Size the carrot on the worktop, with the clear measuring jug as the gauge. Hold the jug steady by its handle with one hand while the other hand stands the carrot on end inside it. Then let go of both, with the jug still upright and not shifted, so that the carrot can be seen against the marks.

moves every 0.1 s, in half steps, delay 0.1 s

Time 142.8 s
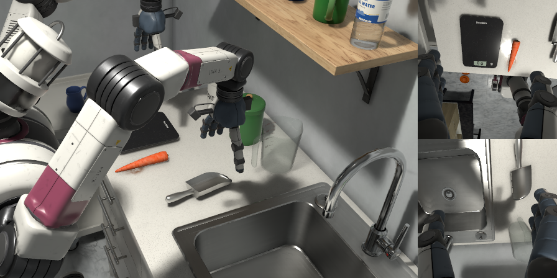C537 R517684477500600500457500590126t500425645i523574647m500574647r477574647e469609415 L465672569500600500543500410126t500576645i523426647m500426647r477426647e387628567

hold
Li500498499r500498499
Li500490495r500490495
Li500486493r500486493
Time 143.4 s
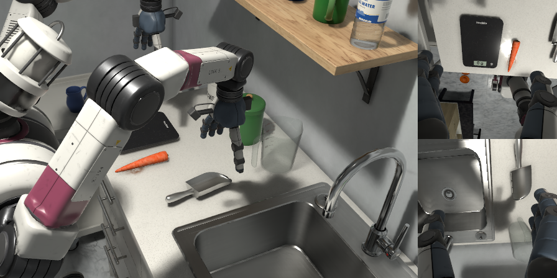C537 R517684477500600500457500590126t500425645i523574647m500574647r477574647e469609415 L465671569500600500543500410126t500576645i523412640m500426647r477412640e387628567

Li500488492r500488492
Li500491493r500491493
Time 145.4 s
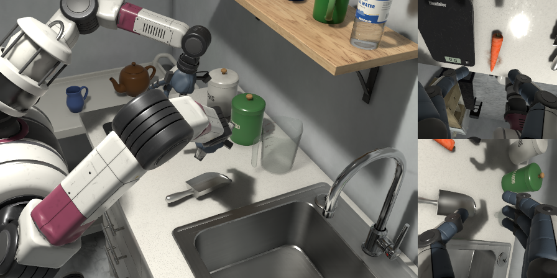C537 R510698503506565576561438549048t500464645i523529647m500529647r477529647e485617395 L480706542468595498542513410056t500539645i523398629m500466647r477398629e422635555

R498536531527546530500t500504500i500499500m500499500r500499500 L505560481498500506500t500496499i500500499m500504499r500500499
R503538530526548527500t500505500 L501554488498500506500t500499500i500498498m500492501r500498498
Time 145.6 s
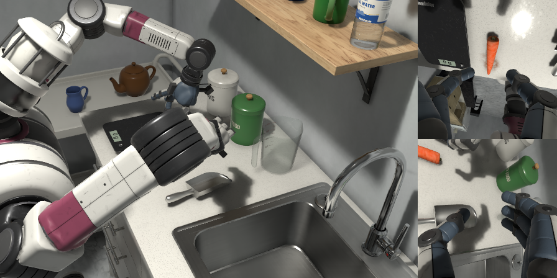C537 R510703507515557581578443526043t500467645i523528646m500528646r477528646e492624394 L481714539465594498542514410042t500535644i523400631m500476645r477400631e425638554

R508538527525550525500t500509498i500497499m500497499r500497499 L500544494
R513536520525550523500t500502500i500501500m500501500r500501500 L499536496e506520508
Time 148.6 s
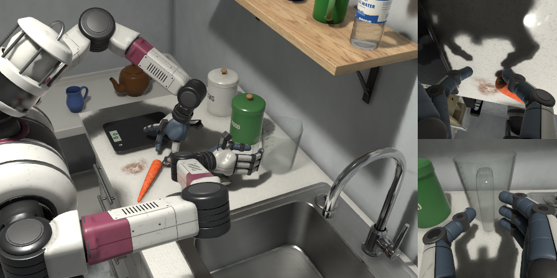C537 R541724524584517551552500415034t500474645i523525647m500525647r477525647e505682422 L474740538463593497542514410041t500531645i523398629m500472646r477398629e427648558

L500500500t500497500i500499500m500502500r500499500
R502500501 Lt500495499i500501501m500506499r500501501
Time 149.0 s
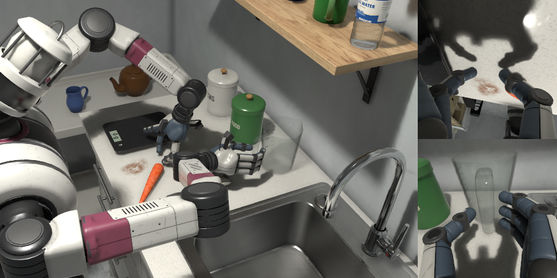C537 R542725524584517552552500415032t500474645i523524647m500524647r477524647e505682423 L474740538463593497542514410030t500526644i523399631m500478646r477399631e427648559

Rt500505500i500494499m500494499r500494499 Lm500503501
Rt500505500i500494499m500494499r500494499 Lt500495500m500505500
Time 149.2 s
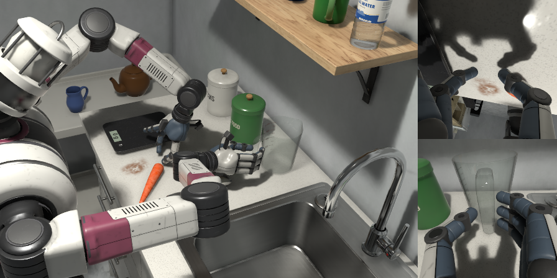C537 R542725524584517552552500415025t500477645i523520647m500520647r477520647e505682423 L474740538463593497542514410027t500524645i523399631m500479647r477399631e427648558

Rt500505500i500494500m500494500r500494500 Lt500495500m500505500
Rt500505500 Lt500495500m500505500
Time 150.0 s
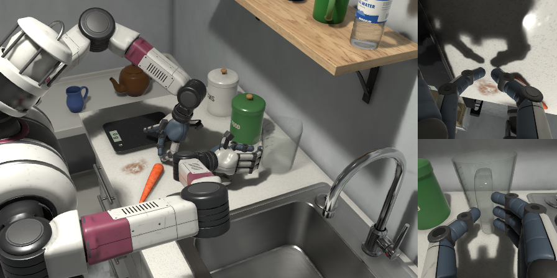C537 R542725524584517552552500415017t500481645i523514646m500516647r477516647e505682423 L474740538463593497542514410005t500513645i523399631m500491647r477399631e427648558

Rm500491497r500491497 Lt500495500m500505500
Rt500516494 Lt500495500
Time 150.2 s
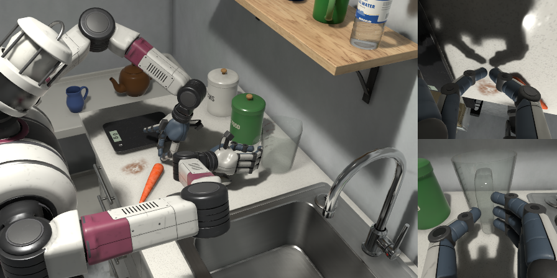C537 R542725524584517552552500415017t500481645i523514646m500516647r477516647e505682423 L474740538463593497542514410000t500511645i523399631m500494647r477399631e427648558

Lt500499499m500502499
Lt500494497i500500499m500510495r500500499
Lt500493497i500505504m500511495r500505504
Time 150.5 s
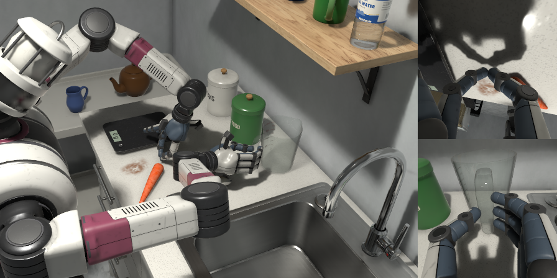C537 R542725524584517552553500415017t500481645i523514646m500516647r477516647e505682423 L474740538463593497542514410000t500509645i523399631m500494647r477399631e427648558

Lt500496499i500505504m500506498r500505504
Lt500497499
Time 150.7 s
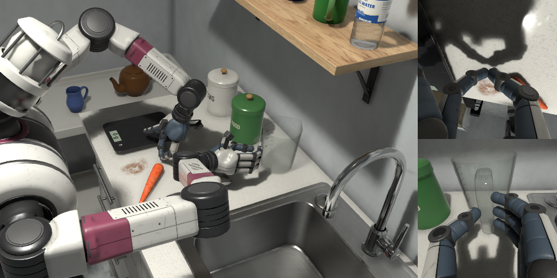C537 R542725524584517552553500415017t500481645i523514646m500516647r477516647e505682423 L474740538463593497542514410000t500509645i523404635m500495646r477404635e427648558

L500498500t500498499i500497498m500505498r500497498
L500490500500498500500t500505500m500496500
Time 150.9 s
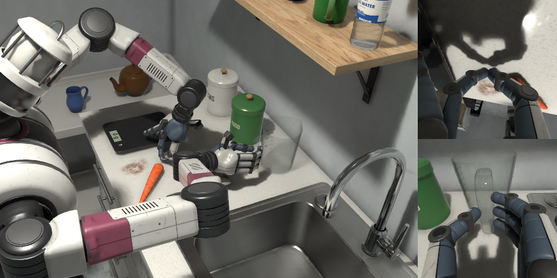C537 R542725524584517552553500415017t500481645i523514646m500516647r477516647e505682423 L474740538463593497542514410000t500509645i523407637m500495647r477407637e427648558

L499482498500496500500t500518501i500493494m500481501r500493494
L500470494503488497500t500523500i500493494m500471500r500493494
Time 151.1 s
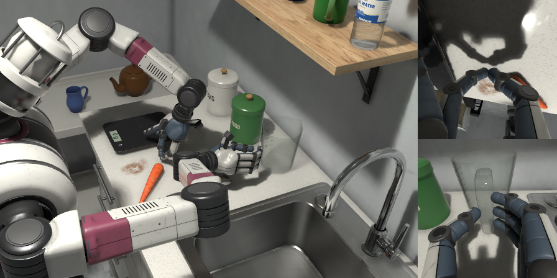C537 R542725524584517552553500415017t500481645i523514646m500516647r477516647e505682422 L474738538463593497543514411001t500511645i523405635m500493647r477405635e427647558

L501462488507478496500t500523500i500493494m500475500r500493494
L501458482510466494500i500493494r500493494
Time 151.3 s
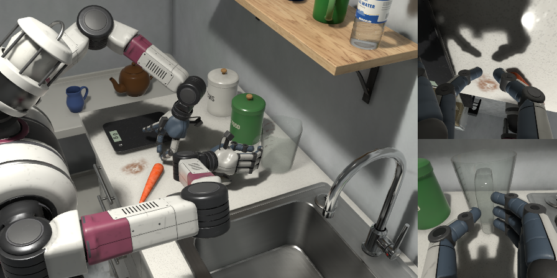C537 R542725524584517552552500415017t500481645i523514646m500516647r477516647e505682422 L474735537465594496548515413033t500525646i523402634m500475647r477402634e425644558

L500458477510458492500i500496496r500496496e478468498
L501462473511454490500
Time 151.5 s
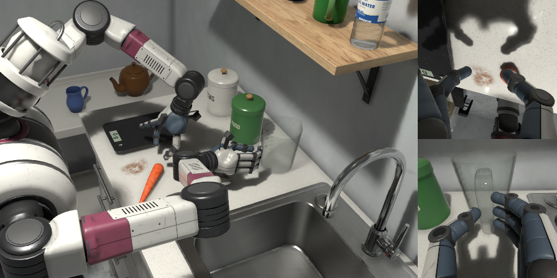C537 R542725524584517552552500415017t500481645i523514646m500516647r477516647e505682423 L474730535468595495560517422051t500535645i523398630m500466647r477398630e423640557

L502468469511452490500e485454479
L502472468508454492500e491442463
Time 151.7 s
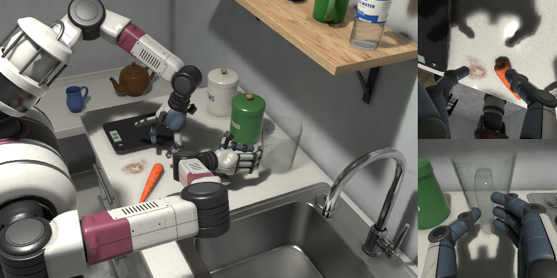C537 R542725524584517552552499415017t500481645i523514646m500516647r477516647e505682423 L474726532472596494573517434054t500537645i523398629m500465647r477398629e421635556

L502476469506456493500e491438454
L500484477505460495500e493446455
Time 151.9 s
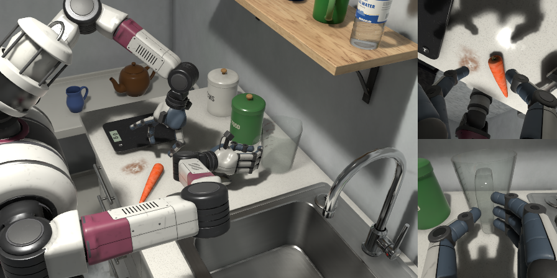C537 R542724524584517552552500415017t500481645i523514646m500516647r477516647e505682423 L474723527477597492586516451054t500537645i523397629m500465647r477397629e420629551

L500488485503466495500e494456459
L501492488503474497500e496462460
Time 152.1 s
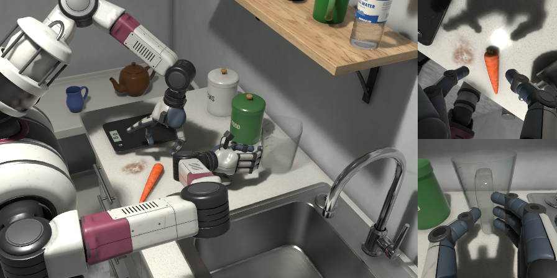C537 R542725524584517552552500415017t500481645i523514646m500516647r477516647e505682423 L474722526479597491591516461054t500537645i523397629m500465647r477397629e420624546

L501494490503480497500e500466459
L500496492501486498500e503476466
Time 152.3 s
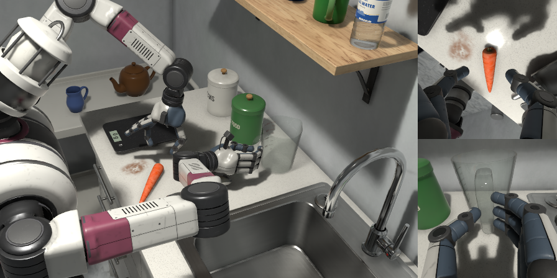C537 R542725524584517552552500415017t500481645i523514646m500516647r477516647e505682423 L474721525481598491594515469054t500537645i523397629m500465647r477397629e420620542

L499498496501492498500e502486478
L500500500e501494490
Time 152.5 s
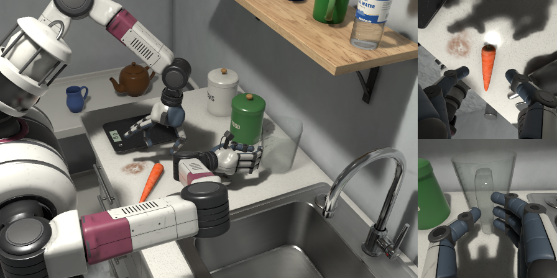C537 R542725524584517552552500415017t500481645i523514646m500516647r477516647e505682423 L474721524483598490596514474054t500537645i523397629m500465647r477397629e420618539

hold
L500500500500500500500
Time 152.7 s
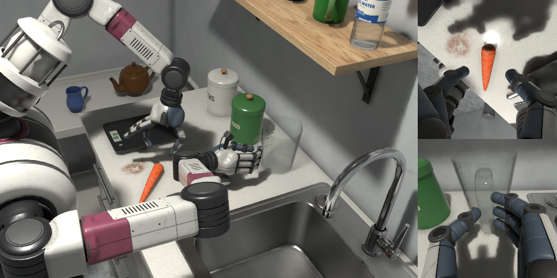C537 R542725524584517552552500415017t500481645i523514646m500516647r477516647e505682422 L474721524483598490596514474054t500537645i523397629m500465647r477397629e420618539

L500500500
L500502500t500497500m500503500
L498508499t500495499i500501501m500507499r500501501
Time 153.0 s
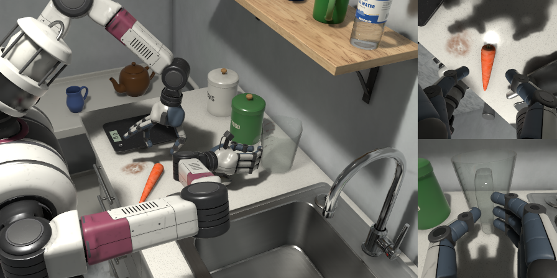C537 R542725524584517552552500415017t500481645i523514646m500516647r477516647e505682422 L474721524483598490596514475054t500537645i523397629m500465647r477397629e420618539

L496518499t500497500i500500501m500503500r500500501e509500490
L493534496t500494499i500501502m500508498r500501502e518500480
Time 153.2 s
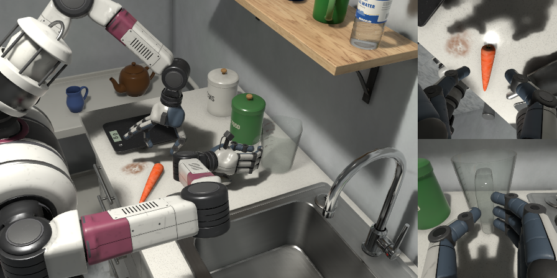C537 R542725524584517552552500415017t500481645i523514646m500516647r477516647e505682422 L474722524483598490596514475048t500534645i523397629m500469647r477397629e421618538

L491548496t500499500i500501500m500499500r500501500e525504475
L491554496t500501500i500500499e529508475
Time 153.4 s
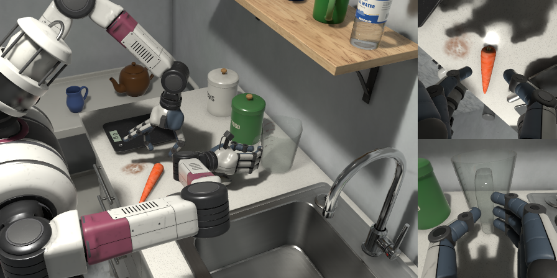C537 R542725524584517552552500415017t500481645i523514646m500516647r477516647e505682423 L473726523483598490596514475043t500532645i523398630m500472646r477398630e423619535

L491552496i500499499r500499499e529510475
L491544494e527510476
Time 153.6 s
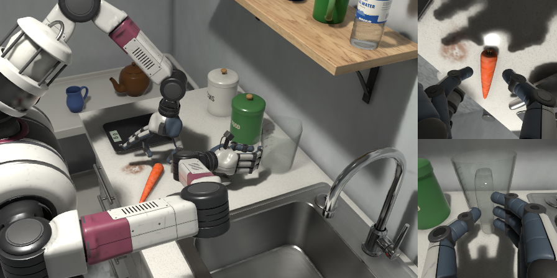C537 R542725524584517552552500415017t500481645i523514646m500516647r477516647e505682423 L472732523483598490596514475046t500533645i523398629m500469646r477399630e427620533

L493534496t500500501m500501500e523508475
L496522499t500496500i500501501m500506499r500501501e516504479
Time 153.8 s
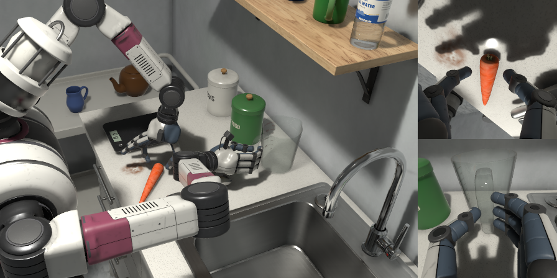C537 R542725524584517552552500415017t500481645i523514646m500516647r477516647e505682423 L472737522483598490596514474047t500533645i523397629m500469646r477398629e429621530

L498514499t500498500i500499500m500502500r500499500e511500482
Lt500494499i500501501m500508499r500501501e506500491
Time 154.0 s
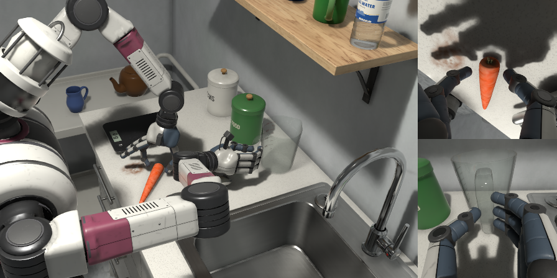C537 R542725524584517552552500415017t500481645i523514646m500516647r477516647e505682422 L471739522483598490596514475043t500532645i523398629m500472646r477398629e430621528

Lt500499500i500501500m500498501r500501500
Li500500499r500500499
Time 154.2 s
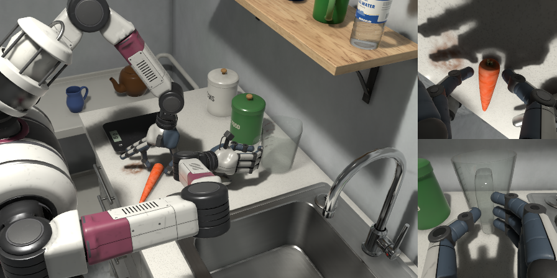C537 R542724524584517552552500415017t500481645i523514646m500516647r477516647e505682422 L471739522483598490596514474038t500530645i523399630m500474646r477399630e431621528

Lt500496500i500497498m500503500r500497498
Lt500495500m500505500
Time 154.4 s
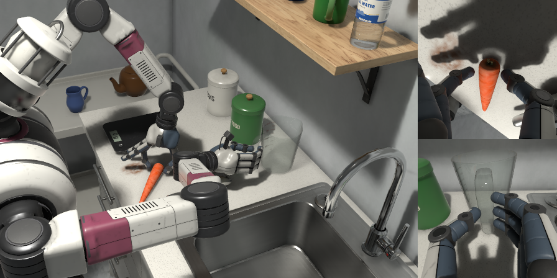C537 R542725524584517552552500415017t500481645i523514646m500516647r477516647e505682423 L471739523483598490596514474041t500530645i523401632m500472647r477401632e431621528

Lt500495500m500505500
Lt500495500m500505500
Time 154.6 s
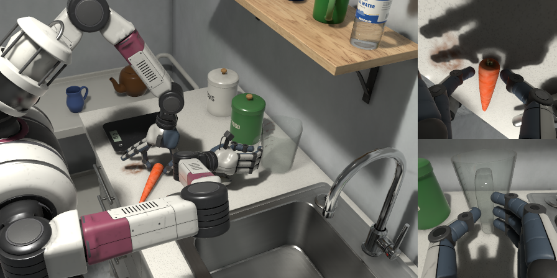C537 R542725524584517552552500415017t500481645i523514646m500516647r477516647e505682423 L471739522483598490596514474033t500527645i523398630m500476647r477399630e431621528

Lt500495500m500505500
Lt500495500m500505500
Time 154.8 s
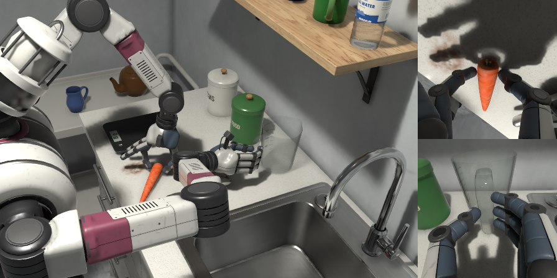C537 R542725524584517552552500415017t500481645i523514646m500516647r477516647e505682423 L471739522483598490596514474029t500524645i523398629m500478647r477398629e431621528

Lt500495498i500501501m500508497r500501501
Rt500515494i500494498m500490496r500490496 Lt500490496i500506505m500518493r500506505
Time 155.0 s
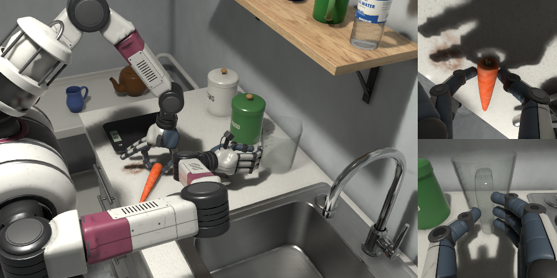C537 R542725524584517552552500415017t500481645i523514646m500516647r477516647e505682423 L471739522483598490596514475028t500523645i523397629m500478647r477398629e431621528

Lt500485494m500525489
Li500506505m500523490r500506505
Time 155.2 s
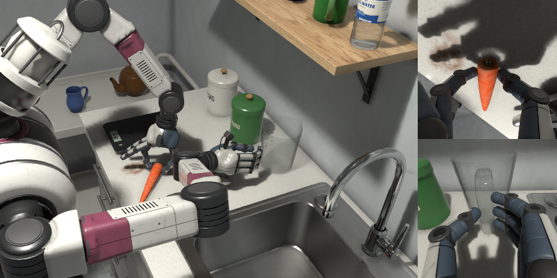C537 R542725524584517552552500415017t500481645i523514646m500516646r477515646e505682423 L471739522483598490596514475026t500523645i523401632m500480646r477401632e431621528

Lt500484494i500506505m500524490r500506505
Li500507505m500523491r500507505
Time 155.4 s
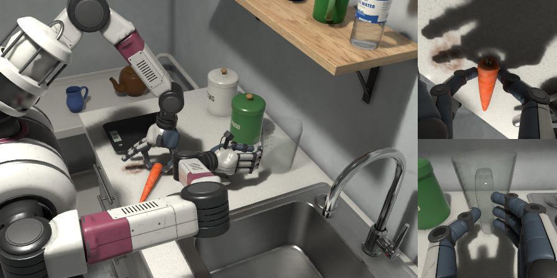C537 R542725524584517552553500415017t500481645i523514646m500516646r477515646e505682423 L471739522483598490596514475025t500523644i523404634m500480646r477404634e431621528

Li500507505r500507505
L500498500i500507504r500507504
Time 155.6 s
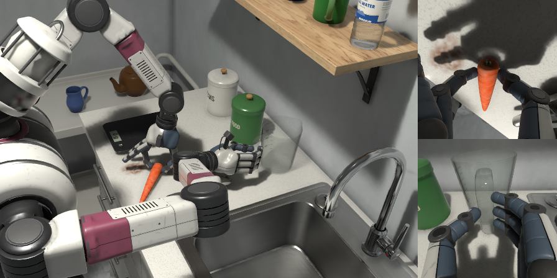C537 R542725524584517552553500415017t500481645i523514646m500516646r477515646e505682423 L471739522483598490596514475025t500523644i523409638m500480646r477409638e431621528

L500488500i500507504r500507504e497492489
L500472500e491482477
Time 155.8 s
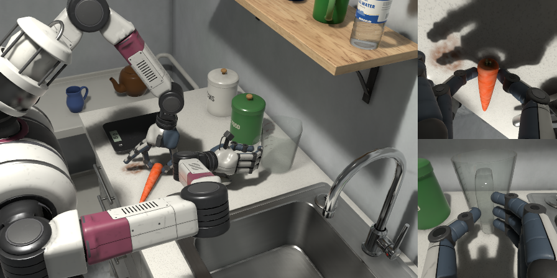C537 R542725524584517552553500415017t500481645i523514646m500516646r477515646e505682423 L471739522483598490596514475025t500523644i523412640m500480646r477412640e430620527

L502446499i500506503r500506503e483468462
L508422500500502500500e472460464
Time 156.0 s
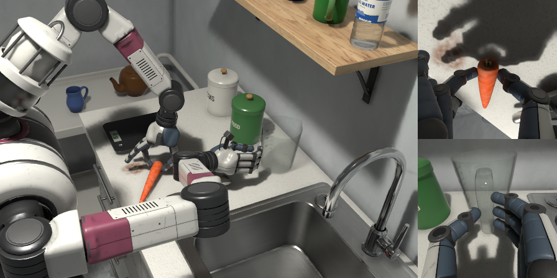C537 R542725524584517552553500415017t500481645i523514646m500516646r477515646e505682422 L471735522483598490596514475025t500523644i523415642m500480646r477415642e428617523

L522404504499504498500i500505502r500504502
L535396507496508493500i500504502r500504502
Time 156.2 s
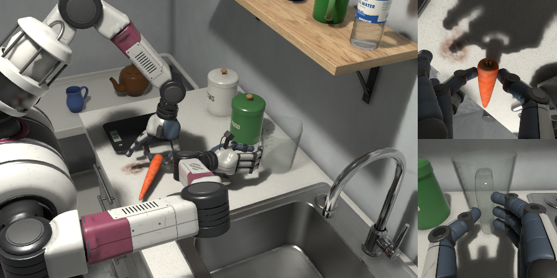C537 R542724524584517552552500415017t500481645i523514646m500516646r477515646e505682423 L472726522483598490596514474025t500523644i523419644m500480646r477419644e424612521

L546398508492518483500
L553406510490526475500e454484534
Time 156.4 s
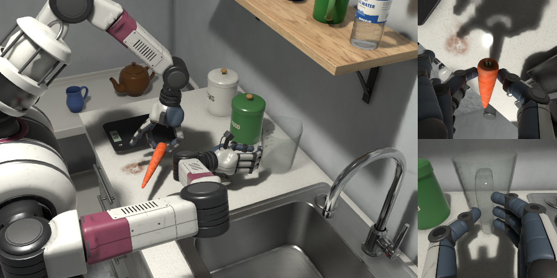C537 R542725524584517552552500415017t500481645i523514646m500516646r477515646e505682423 L478712523489599488594507467025t500523644i523421645m500480646r477421645e420609521

L557418511490532468500
L557430511491536465500e461502556
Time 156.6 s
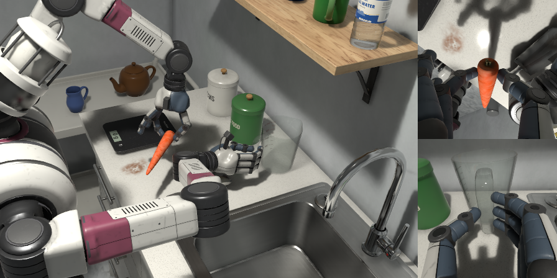C537 R542725524584517552553500415017t500481645i523514646m500516646r477515646e505682422 L483705524496599486591498459025t500523644i523422645m500480646r477422645e415608526

L562436510492538461500e466508559
L563442512494538459500e474512553
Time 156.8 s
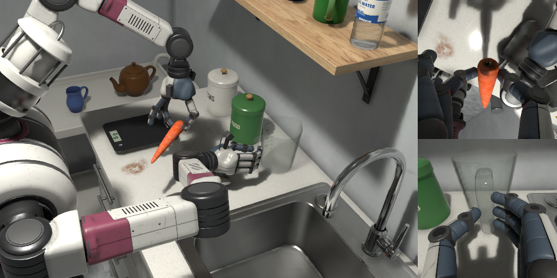C537 R542725524584517552553500415017t500481645i523514646m500516646r477515646e505682422 L489698525507598483584485447025t500523644i523422645m500480646r477422645e412609532

L567446513497536458500e482514545
L569448512500534459500e489520543
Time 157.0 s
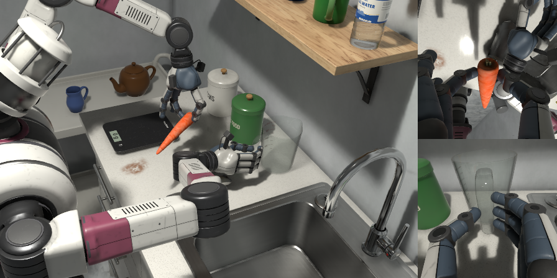C537 R542724524584517552553500415017t500481645i523514646m500516646r477515646e505682422 L497691526519596479572472437025t500523644i523422645m500480646r477422645e410611537

L572450510503534457500
L573454513505534458500
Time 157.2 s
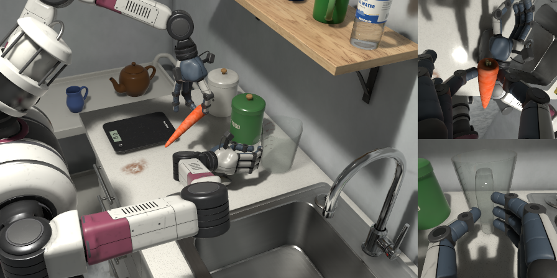C537 R542725524584517552553500415017t500481645i523514646m500516646r477515646e505682422 L505686527531592477558462428025t500523644i523422645m500480646r477422645e410613541

L575458513507532456500
L576460511509530457500
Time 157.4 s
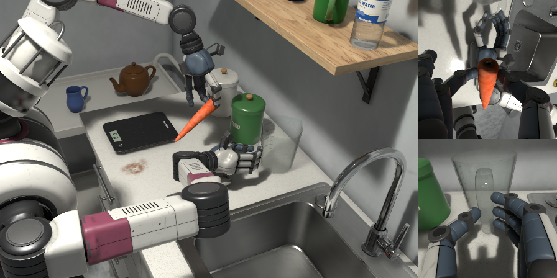C537 R542725524584517552553500415017t500481645i523514646m500516646r477515646e505682422 L513681529541587474542456421025t500523644i523422645m500480646r477422645e411616545

L575464513512530455500
L577468514514528454500
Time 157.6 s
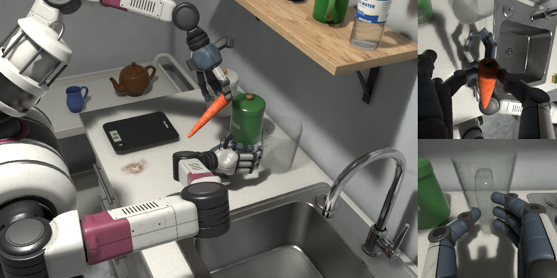C537 R542725524584517552553500415017t500481645i523514646m500516646r477515646e505682422 L521676530552581472526454415025t500523644i523422645m500480646r477422645e413620548

L578470512516526455500
L576472511518526453500
